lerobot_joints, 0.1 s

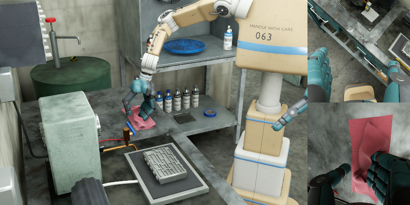R joints -29 67 108 45 -61 -119, 293 -601 38, 22 -22 -95, -68 67 -31, 46, tips 0 -37 181, 43 35 183, 14 35 183, -14 35 183, -43 35 183. L joints 27 10 113 20 -103 108, 595 176 248, 53 -21 -82, -6 -98 21, 156, tips 0 97 180, 43 -93 183, 14 -93 183, -14 -93 183, -43 -93 183. Torso joints 677. Camera 1656 127 837, -82 -38 -44, -41 91 -2
{"right_j1.pos": -28.5, "right_j2.pos": 66.6, "right_j3.pos": 108.4, "right_j4.pos": 44.8, "right_j5.pos": -60.6, "right_j6.pos": -119.3, "right_grip.pos": 30, "right_thumb_x.pos": 0.0, "right_thumb_y.pos": -36.8, "right_thumb_z.pos": 180.5, "right_index_x.pos": 42.7, "right_index_y.pos": 35.3, "right_index_z.pos": 183.1, "right_middle_x.pos": 14.2, "right_middle_y.pos": 35.3, "right_middle_z.pos": 183.1, "right_ring_x.pos": -14.2, "right_ring_y.pos": 35.3, "right_ring_z.pos": 183.1, "right_little_x.pos": -42.7, "right_little_y.pos": 35.3, "right_little_z.pos": 183.1, "left_j1.pos": 26.9, "left_j2.pos": 10.4, "left_j3.pos": 113.4, "left_j4.pos": 20.1, "left_j5.pos": -103.3, "left_j6.pos": 107.6, "left_grip.pos": 100, "left_thumb_x.pos": 0.0, "left_thumb_y.pos": 96.6, "left_thumb_z.pos": 180.2, "left_index_x.pos": 42.7, "left_index_y.pos": -93.4, "left_index_z.pos": 183.4, "left_middle_x.pos": 14.2, "left_middle_y.pos": -93.4, "left_middle_z.pos": 183.4, "left_ring_x.pos": -14.2, "left_ring_y.pos": -93.4, "left_ring_z.pos": 183.4, "left_little_x.pos": -42.7, "left_little_y.pos": -93.4, "left_little_z.pos": 183.4, "t1.pos": 677.0}

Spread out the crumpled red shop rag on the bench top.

{"right_j1.pos": -28.9, "right_j2.pos": 65.9, "right_j3.pos": 108.9, "right_j4.pos": 42.9, "right_j5.pos": -60.6, "right_j6.pos": -118.2, "right_grip.pos": 33, "right_thumb_x.pos": 0.0, "right_thumb_y.pos": -37.3, "right_thumb_z.pos": 180.4, "right_index_x.pos": 42.7, "right_index_y.pos": 41.3, "right_index_z.pos": 184.1, "right_middle_x.pos": 14.2, "right_middle_y.pos": 33.7, "right_middle_z.pos": 183.2, "right_ring_x.pos": -14.2, "right_ring_y.pos": 41.3, "right_ring_z.pos": 184.1, "right_little_x.pos": -42.7, "right_little_y.pos": 41.3, "right_little_z.pos": 184.1, "left_j1.pos": 26.9, "left_j2.pos": 10.4, "left_j3.pos": 113.4, "left_j4.pos": 20.1, "left_j5.pos": -103.3, "left_j6.pos": 107.7, "left_grip.pos": 100, "left_thumb_x.pos": 0.0, "left_thumb_y.pos": 96.6, "left_thumb_z.pos": 180.2, "left_index_x.pos": 42.7, "left_index_y.pos": -93.4, "left_index_z.pos": 183.4, "left_middle_x.pos": 14.2, "left_middle_y.pos": -93.4, "left_middle_z.pos": 183.4, "left_ring_x.pos": -14.2, "left_ring_y.pos": -93.4, "left_ring_z.pos": 183.4, "left_little_x.pos": -42.7, "left_little_y.pos": -93.4, "left_little_z.pos": 183.4, "t1.pos": 676.8}
